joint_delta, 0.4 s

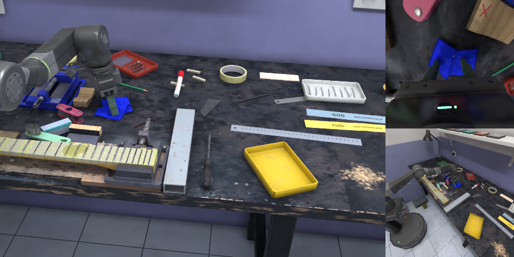R joints -20 81 9 -9 84 61, 847 179 19, 14 -11 -98, 65 76 1, 54. Torso joints 466. Camera -52 -660 785, 70 43 -57, 55 -84 4

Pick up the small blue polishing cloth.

R501506503500491500500
